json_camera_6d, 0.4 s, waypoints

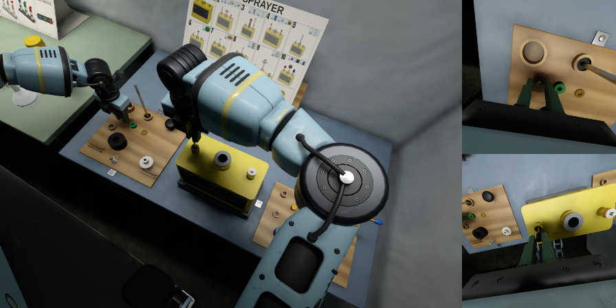R -94 -47 603, -6 47 88, 90 41 -16, 12. L -404 -135 891, -6 48 88, 90 41 -16, 25. Base. Camera 769, 6 -47 -88
{"right": {"position": [-0.094, -0.047, 0.603], "rotation": [0.432, -0.782, 0.449, 0.900, 0.406, -0.158], "gripper": 0.012}, "left": {"position": [-0.404, -0.135, 0.891], "rotation": [0.436, -0.777, 0.454, 0.898, 0.408, -0.164], "gripper": 0.025}, "base": [0.000, 0.000, 0.000]}

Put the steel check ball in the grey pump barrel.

{"right": {"position": [-0.095, -0.043, 0.612], "rotation": [0.424, -0.786, 0.450, 0.904, 0.401, -0.150], "gripper": 0.008}, "left": {"position": [-0.404, -0.131, 0.900], "rotation": [0.429, -0.781, 0.454, 0.901, 0.406, -0.154], "gripper": 0.025}, "base": [0.000, -0.001, -0.001]}
